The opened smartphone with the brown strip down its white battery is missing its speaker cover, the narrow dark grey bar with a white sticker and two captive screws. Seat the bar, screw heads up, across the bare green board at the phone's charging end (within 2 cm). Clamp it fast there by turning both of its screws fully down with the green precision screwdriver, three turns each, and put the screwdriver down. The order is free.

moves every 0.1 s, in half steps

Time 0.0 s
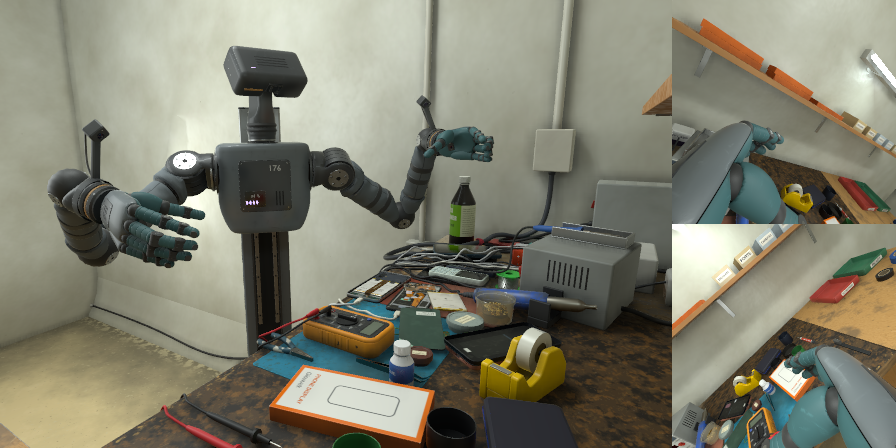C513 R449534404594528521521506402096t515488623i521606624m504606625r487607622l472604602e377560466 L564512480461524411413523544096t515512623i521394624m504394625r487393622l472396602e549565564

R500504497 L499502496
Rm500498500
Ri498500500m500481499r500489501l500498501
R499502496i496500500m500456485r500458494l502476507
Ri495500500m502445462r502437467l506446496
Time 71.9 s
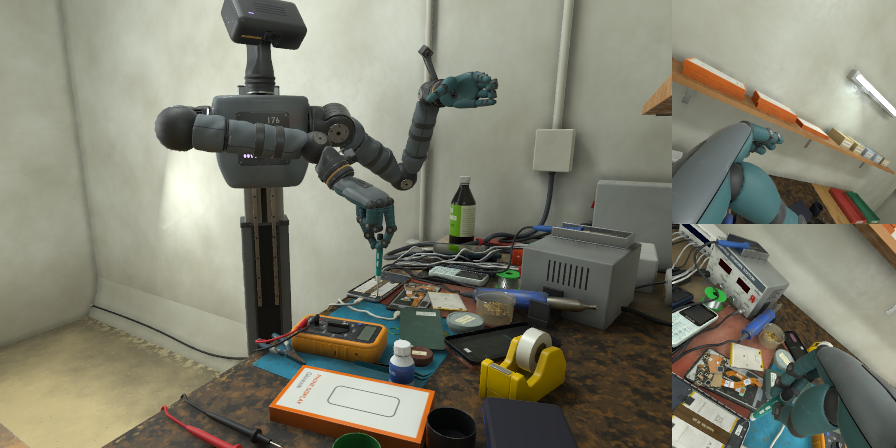C513 R521555453511599493582487444000t514539624i525555625m505553625r490543556l478542551e431503451 L564483480461524411413523544096t515512623i521394624m504394625r487393622l472396602e549536563

R499504496500564500500e549550525
R499504496500564500500
R500504497500564500500
R500504497500562500500
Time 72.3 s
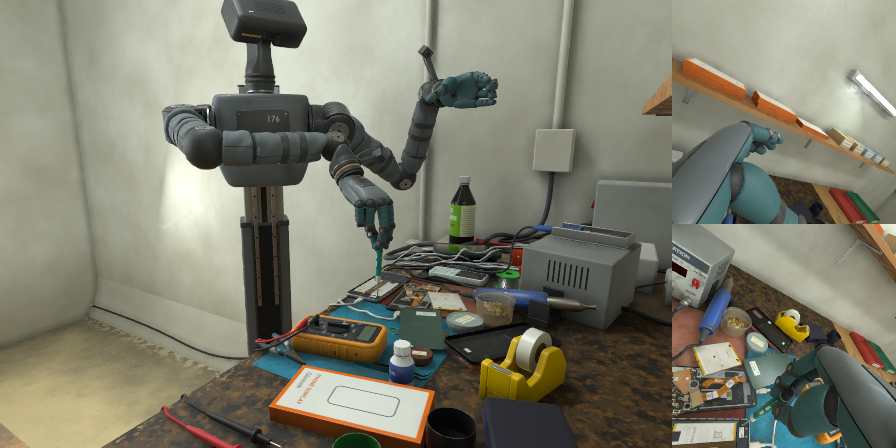C513 R521555453508599488547486413000t514539624i525555625m505553625r490543556l478542551e442510456 L564483480461524411413523544096t515512623i521394624m504394625r487393622l472396602e549536563

R500504500501544502500
R499504498501520502500
R499504496500504500500t502512495m500494497
Rt502509497i498494498m501496498
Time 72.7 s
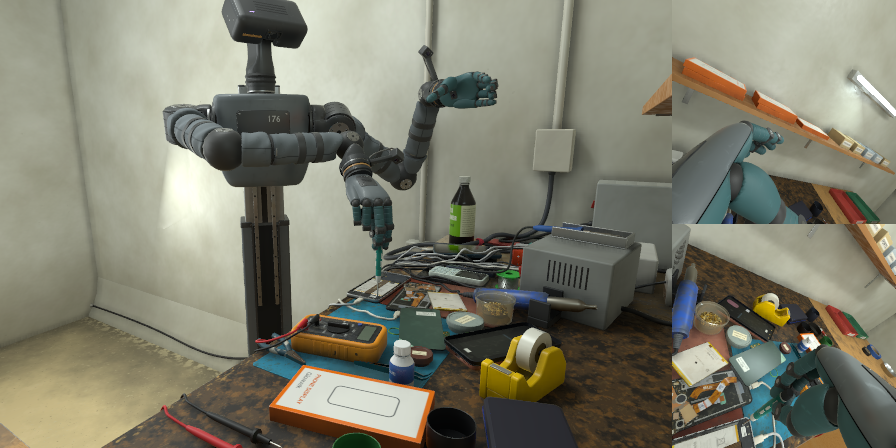C513 R521555453505599487528486405000t514539624i525555625m505553625r490543556l478542551e447511460 L564483480461524411413523544096t515512623i521394624m504394625r487393622l472396602e549536563

hold
R499498498m500496498
R499490498t501511496i498492497m499495497e504482499
R499488496500472500500t501509497i498493497m500496498
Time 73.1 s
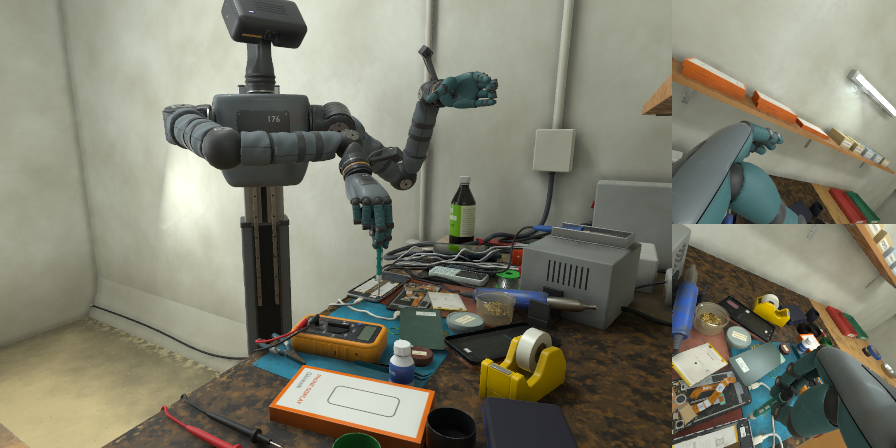C513 R521554453505599487529486405001t515538624i525556626m506553625r490543556l478542551e447510459 L564483480461524411413523544096t515512623i521394624m504394625r487393622l472396602e549536563

R498496494501432502500
R495500494503412500500
R495502496502408499500t501511496
R496502498502412499500t501512496i498492498m499495498e436488476
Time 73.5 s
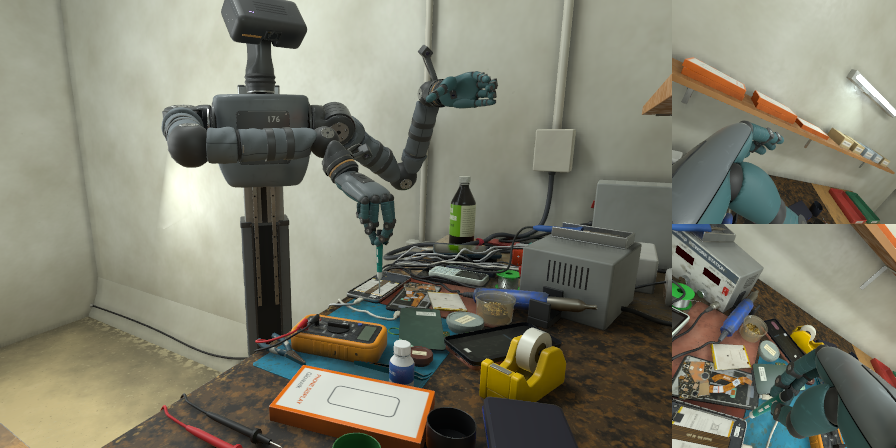C513 R521553452510599493576487436001t515538624i525556625m507553625r490543556l478542551e432509452 L563483480461524411413523544096t515512623i521394624m504394625r487393622l472396602e549536563

R499504498500418500500t501514495i497491497m499494497
R500502497500426500500e470476490
R499502496502434499500i497490496
R498502491502438499500
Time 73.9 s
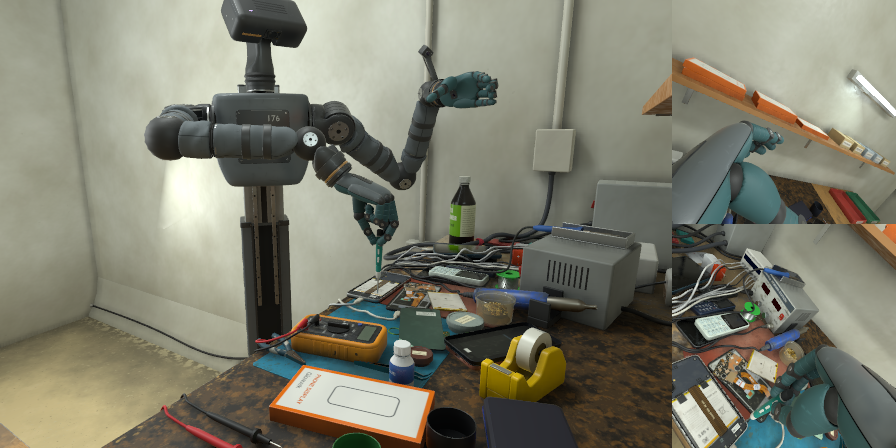C513 R521553453512599499598488487001t515539624i524556626m506553625r490543556l478542551e425505449 L564483480461524411413523544096t515512623i521394624m504394625r487393622l472396602e549536564

R500502493500438500500
R499500496500436500500
R500502497500434500500
R500504497500436497500e545508516
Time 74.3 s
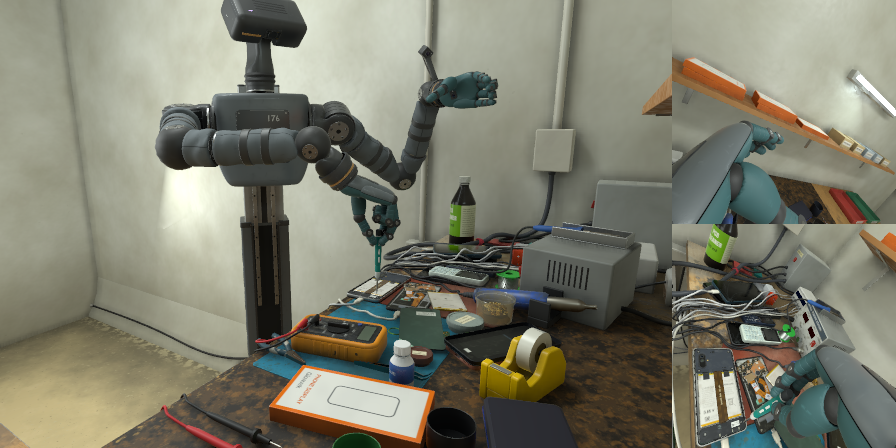C513 R521553452511599506594488533001t515539624i524556626m506553625r490543556l478542551e430510451 L564483480461524411413523544096t515512623i521394624m504394625r487393622l472396602e549536564

R500504497500446497500
R500502493499454498500e553482517
R501504492498456501500
R503506490498460501500
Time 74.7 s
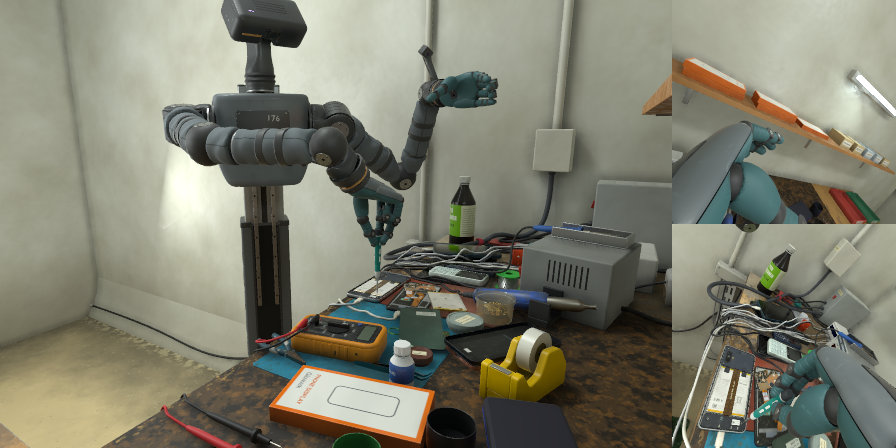C513 R521553453509599510575487565001t515539624i524556626m506553625r490543556l478542551e443508457 L564483480461524411413523544096t515512623i521394624m504394625r487393622l472396602e549536564

R502504493500476500500
hold
hold
Rt500514495
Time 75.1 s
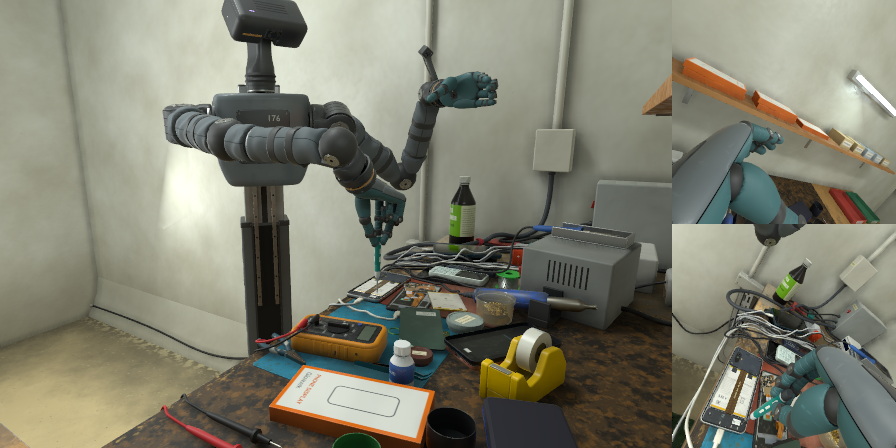C513 R521553453508599511567487573001t515539624i524556626m506553625r490543556l478542551e449507460 L564483480461524411413523544096t515512623i521394624m504394625r487393622l472396602e549536564

hold
Rt500513496i498491497m500495498
R504506495t500509497i499493498m500497499
R504510492
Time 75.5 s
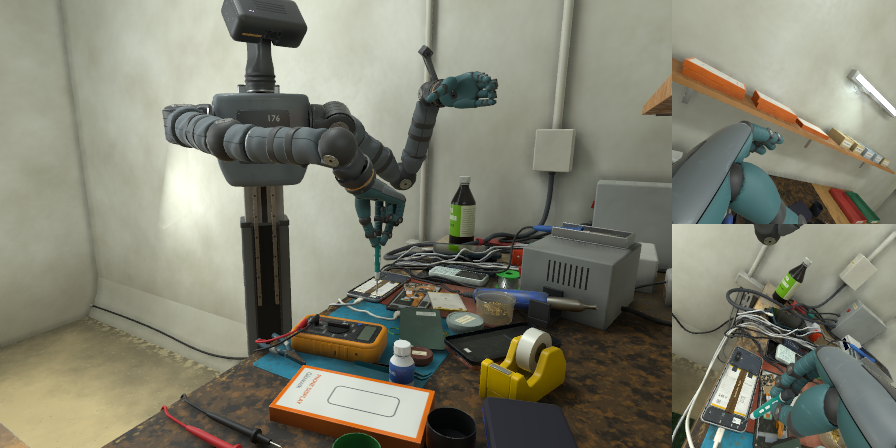C513 R521553453508599510567487573001t514539624i524556626m506553625r490543556l478542551e449507460 L564483480461524411413523544096t515512623i521394624m504394625r487393622l472396602e549536564

R504514492m500496498
R502514493
R502510493t502509497
Rt502510496m500495497
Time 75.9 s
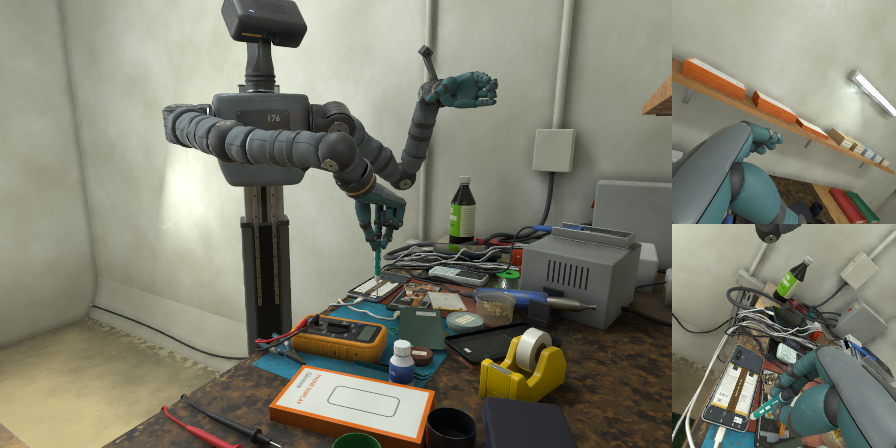C513 R521555452508599510567487573001t514539624i525555626m506553625r490543556l478542551e450507461 L564483480461524411413523544096t515512623i521394624m504394625r487393622l472396602e549536564

Rt502512496i497492497m500494497
Rt502513495
Rt502514495i497491496m500494497
hold
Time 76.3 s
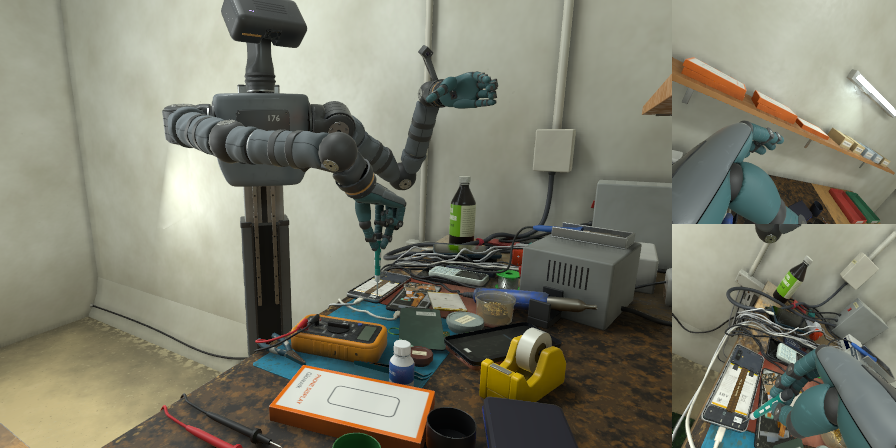C513 R521555452508599510567487573000t515539624i524555626m506553624r490543556l478542551e450507461 L564483480461524411413523544096t515512623i521394624m504394625r487393622l472396602e549536564

hold
R502508493500510500500
R501508494500526500500
R499506496500538500500
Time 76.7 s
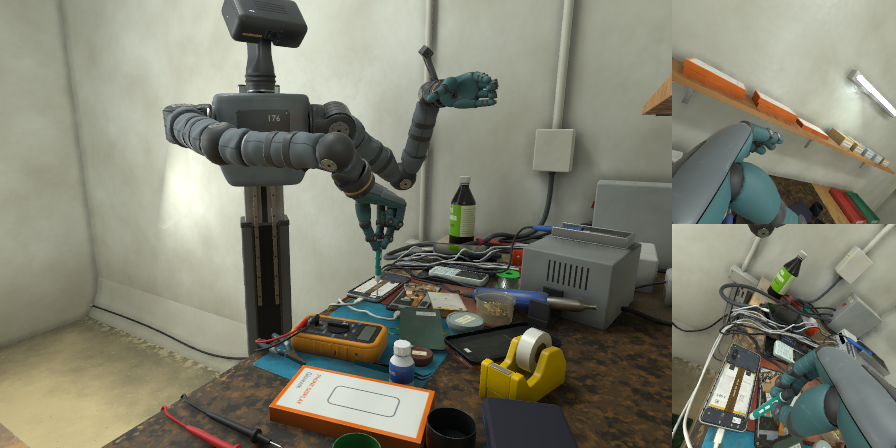C513 R521555452509599509573487567000t515539624i524556626m506553624r490543556l478542551e445509458 L564483480461524411413523544096t515512623i521394624m504394625r487393622l472396602e549536564

R498506497500548500500e421500459
R498508497500556500500
R497508500501560502500
R500506500500562500500
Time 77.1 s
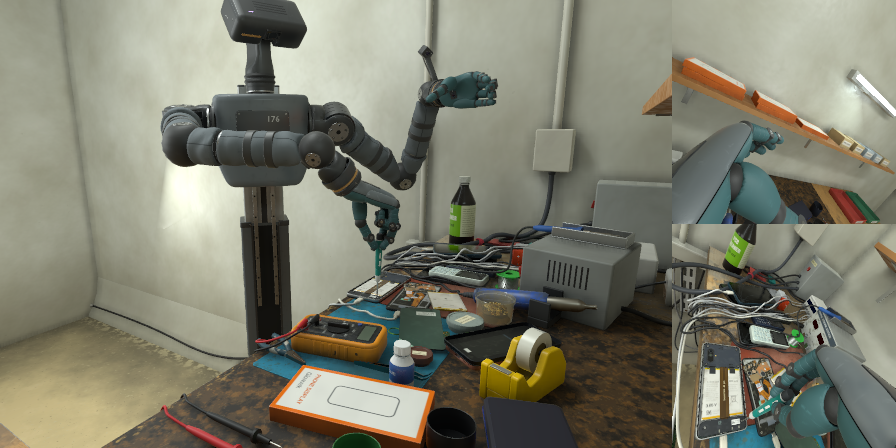C513 R521555452511599505594488533000t515539624i524555626m506553624r490543556l478542551e430508451 L564483480461524411413523544096t515512623i521394624m504394625r487393622l472396602e549536563

R499506498500560500500
R497508500502556499500
R497508500502554499500e492468496
R497508500503556500500e497502500 Le497506500
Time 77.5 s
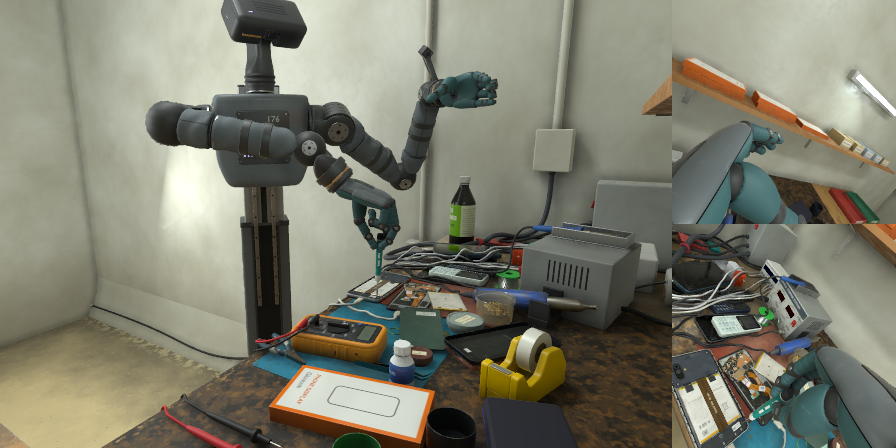C513 R521555453513599499599487492000t515539624i524556626m506553624r490543556l478542551e426499449 L564483480461524411413523544096t515512623i521394624m504394625r487393622l472396602e549536563

R499508498501558502500e508512504
R500508497500562500500
R500506497499564498500
R502506499499564498500t500514495i498491497e539536515
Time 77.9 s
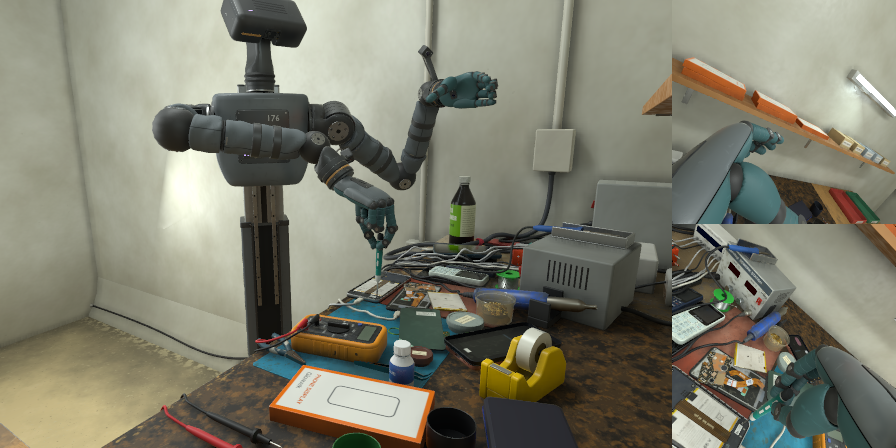C513 R521555453511599494585487449000t515539624i524556626m506553624r490543556l478542551e430502450 L564483480461524411413523544096t515512623i521394624m504394625r487393622l472396602e549536563

R502506499500562500500e547552522
R499506498501562502500
R499506498500564500500
R500506497500564500500
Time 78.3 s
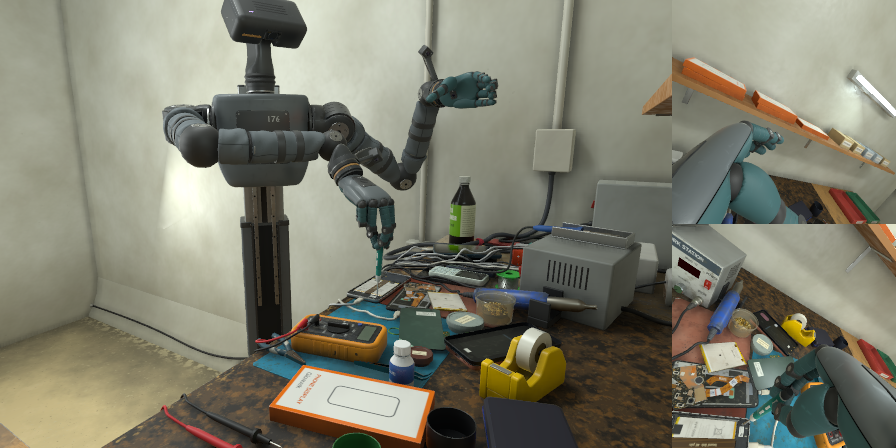C513 R522555453508599490554487417000t515539623i525555626m506553625r490543556l478542551e440509455 L564483480461524411413523544096t515512623i521394624m504394625r487393622l472396602e549536563

R499506498500558500500
R499506498498534501500
R499506498500512500500
hold
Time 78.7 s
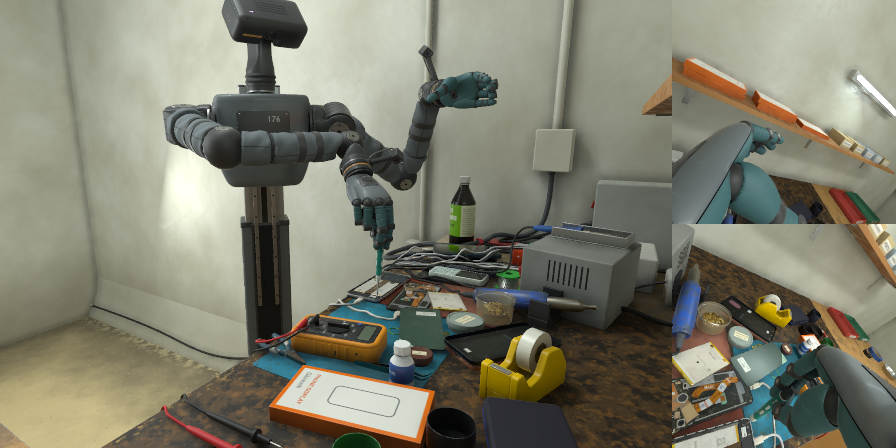C513 R522555453505599488530487405000t515539623i525555626m506553625r490543556l478542551e447510460 L564483480461524411413523544096t515512623i521394624m504394625r487393622l472396602e549536563

hold
R498498497
R498490497501494502500
R498492497500462500500t501511496i497492497
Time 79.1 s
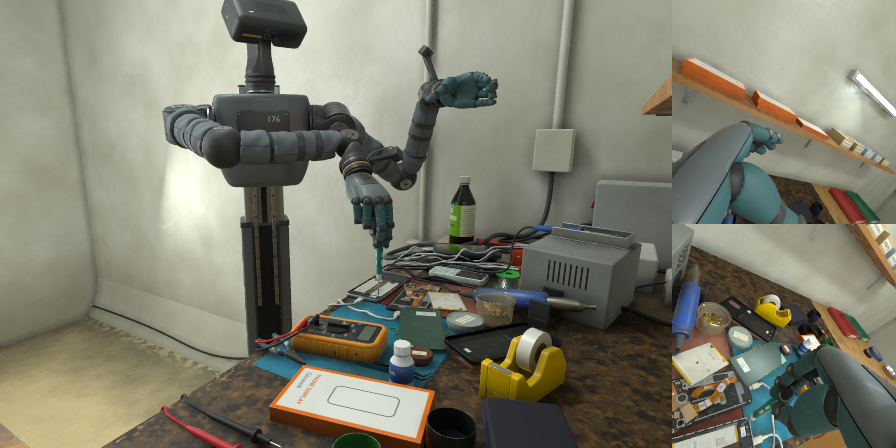C513 R522553453505599488531487406000t515539623i525555626m506554625r490543556l478542551e447510459 L564483480461524411413523544096t515512623i521394624m504394625r487393622l472396602e549536563

R496498495500426500500t500508497i498494498m499495498
R492502493500410500500t500509497i498493498e417486457
R495502494502408499500m500495498
R498502497502414499500t501512496i498492497
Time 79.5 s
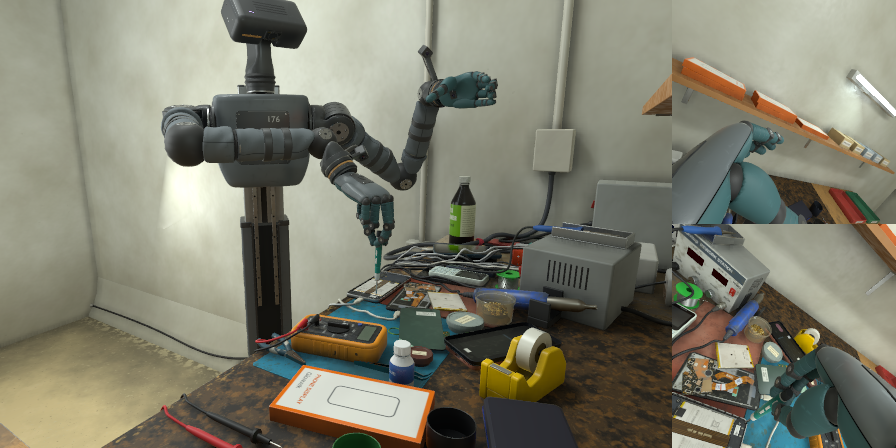C513 R521553453510599493580488441001t514538624i525555626m506553625r490543556l478542551e431508451 L563483480461524411413523544096t515512623i521394624m504394625r487393622l472396602e549536563

R499502498502422499500t501513495m500494497e459480486
R499502496500430500500t501514495
R500502493500436500500t502514495i497491497
R498502491500438500500
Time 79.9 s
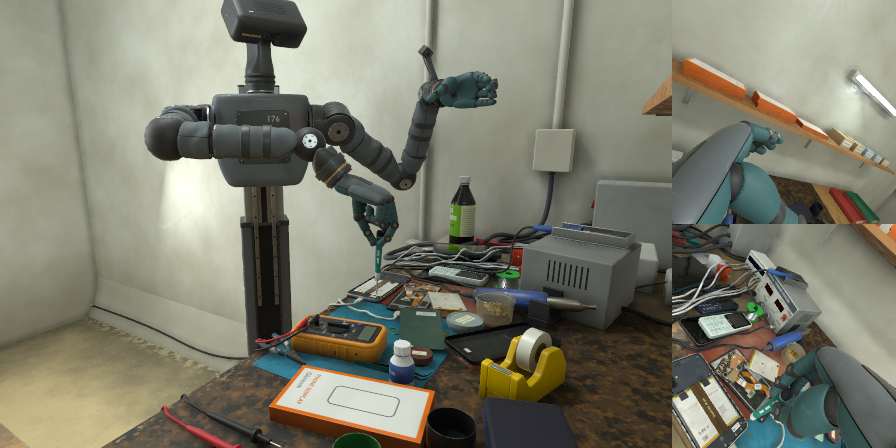C513 R521553453512599499599488490000t515539623i525555626m506553625r490543556l478542551e425505449 L564483480461524411413523544096t515512623i521394624m504394625r487393622l472396602e549536563

R500502493500438500500
R499502496500436500500
R499502496502434499500e541514514
R501502494500438497500
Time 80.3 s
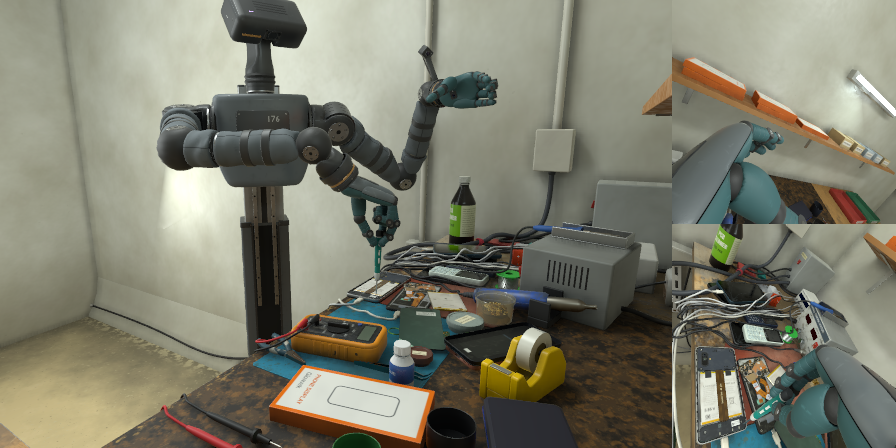C513 R521553452511599506592488536000t515539624i525555626m506553625r490543556l478542551e431510451 L564483480461524411413523544096t515512623i521394624m504394625r487393622l472396602e549536563

R502504496499448498500e553490517
R501506494500454500500
R501504492500456500500t501511496i497492496m500495497
R502504493499464498500t501509497i498493497m500496498
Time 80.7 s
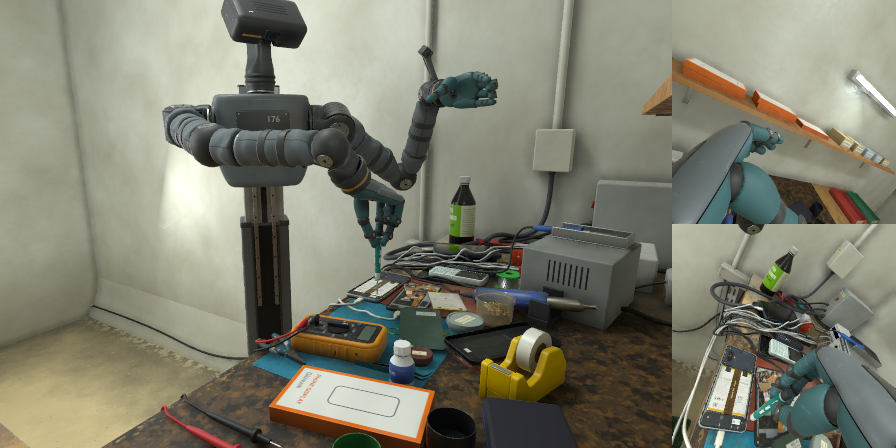C513 R521553453509599510573487567000t515539624i524555626m506553625r490543556l478542551e445508457 L564483480461524411413523544096t515512623i521394624m504394625r487393622l472396602e549536563

R502504493499482498500
hold
hold
hold
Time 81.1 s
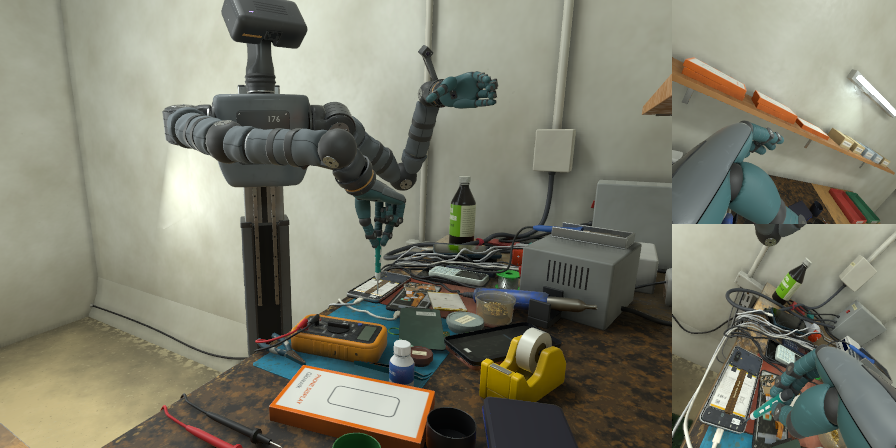C513 R521553453509599510567486573001t515539624i525555626m506553625r490543556l478542551e449507460 L564483480461524411413523544096t515512623i521394624m504394625r487393622l472396602e549536563

hold
R501504492
R501508492
R501512492
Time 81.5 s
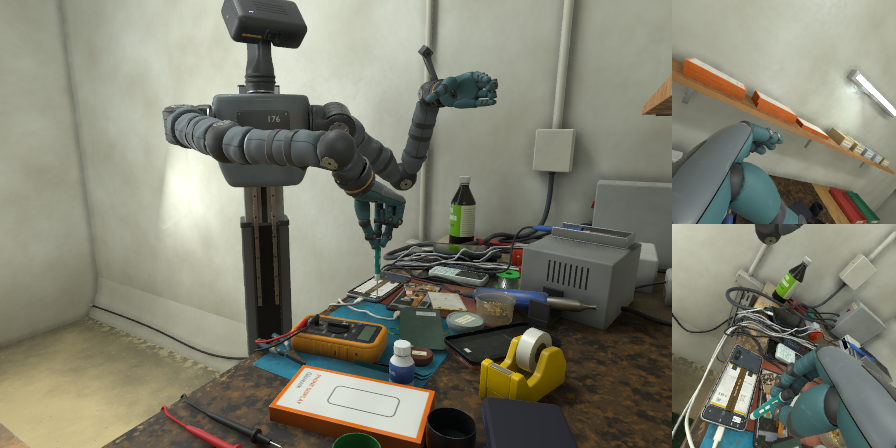C513 R521554452509599510567487573001t515539624i525555626m506553625r490543556l478542551e449508460 L564483480461524411413523544096t515512623i521394624m504394625r487393622l472396602e549536563

R502512493
R504508495
Rt500510497
Rt500511496i497492497m500495498
Rt501513496i497491497m500494498
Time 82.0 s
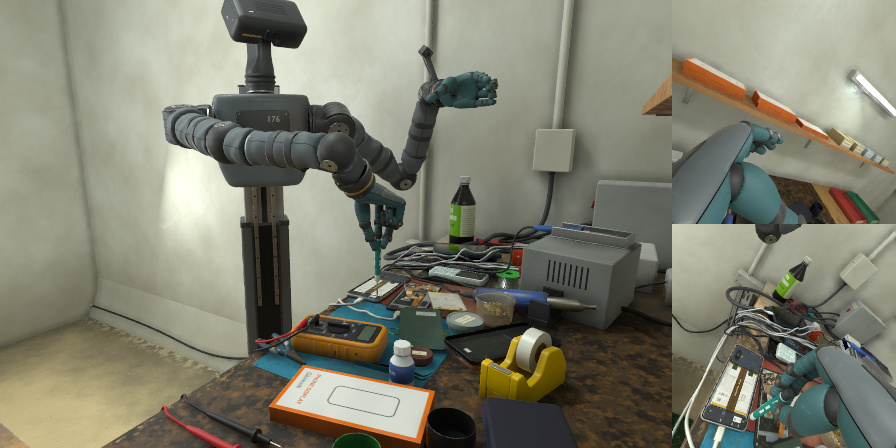C513 R521555452509599510567487573001t515539624i525555626m506553625r490543556l478542551e449508460 L564483480461524411413523544096t515512623i521394624m504394625r487393622l472396602e549536563

R502506493498502501500t501514495m500494497
R501506494498516501500
R499508496501534502500t501513495i498490496e431508459
R498506497503544500500
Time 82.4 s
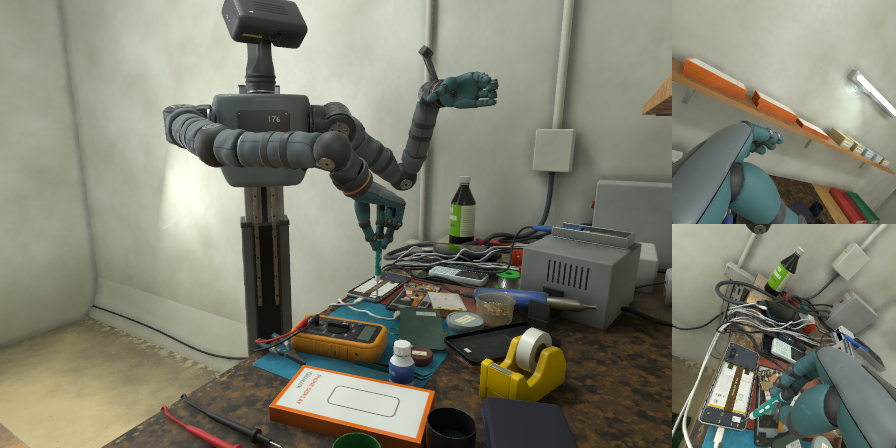C513 R521555452509599508576487564000t515539624i525556626m506554625r490543556l478542551e442509456 L564483480461524411413523544096t515512623i521394624m504394625r487393622l472396602e549536563

R498506497500552500500
R499506498500560500500
R498506501502562499500
R498506501502562499500e457448483
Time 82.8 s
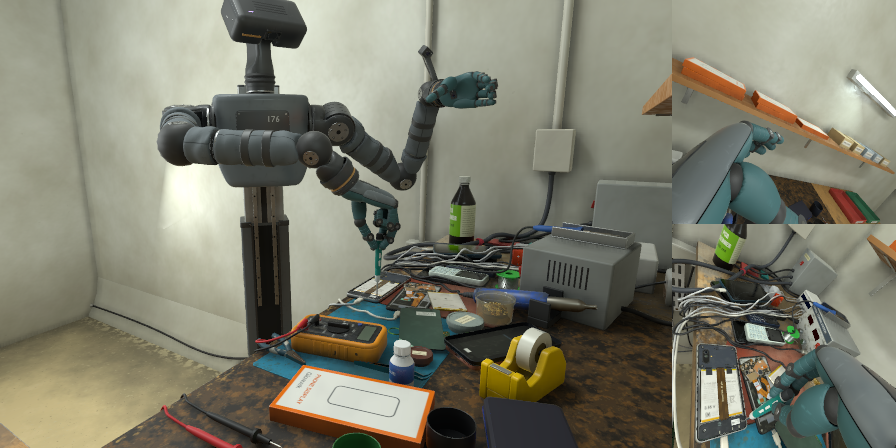C513 R521555452512599504595487527000t515539624i525555626m506553625r490543556l478542551e429507450 L564483480461524411413523544096t515512623i521394624m504394625r487393622l472396602e549536563

R497506500503558500500
R497508500503552500500e491456494
R498506501500552500500e496488498 Le498504501
R500506500500556500500e503508500 Le497504502
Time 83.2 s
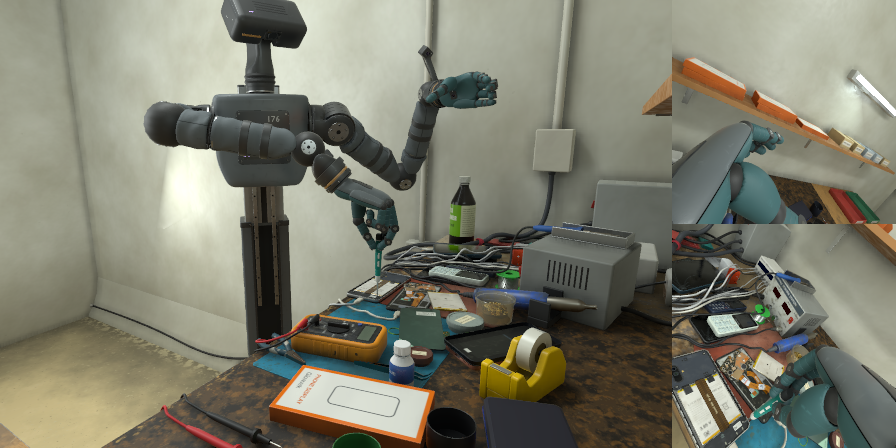C513 R521555453512599499598488486000t514539624i525555626m506554625r490543556l478542551e425499449 L564483480461524411413523544096t515512623i521394624m504394625r487393622l472396602e549536563

R500506497502560499500
R500504497502564499500
R500504497500564500500t502514495m499493497e537524512
R502504499500562500500e545548519
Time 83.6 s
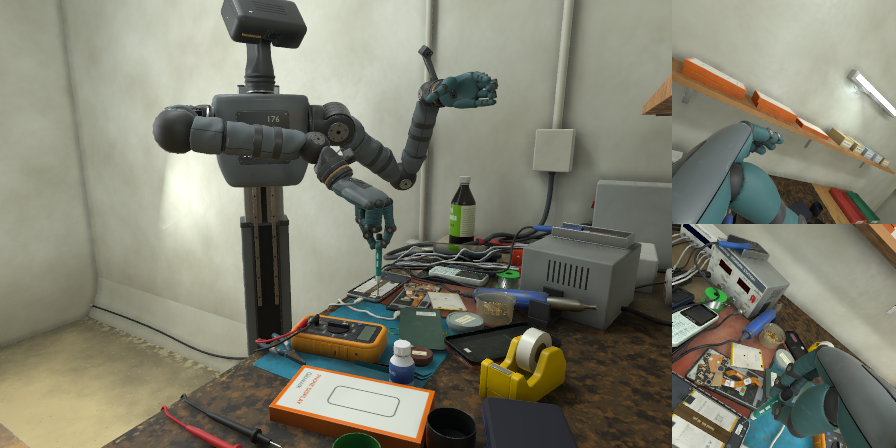C513 R521555453512599494582487444000t514539624i525555626m506554625r490543556l478542551e430503450 L564483480461524411413523544096t515512623i521394624m504394625r487393622l472396602e549536563

R502504499500562500500
R499504498501564502500
R499504498501564502500
R502504499501562502500
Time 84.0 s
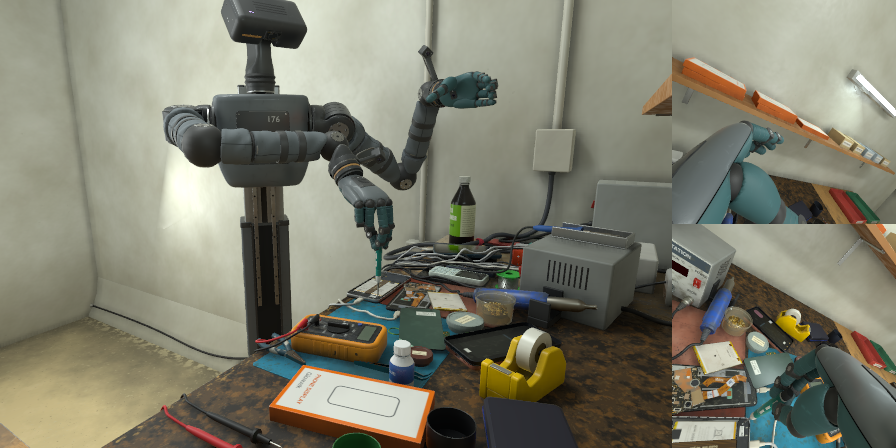C513 R521555453508599490548487413000t514539624i525555626m505553625r490543556l478542551e441509456 L564483480461524411413523544096t515512623i521394624m504394625r487393622l472396602e549536563

R500504500500546500500
R499504498500520500500
Rt502511496i497493497m500495497
Rt502509497i497494498m500496498
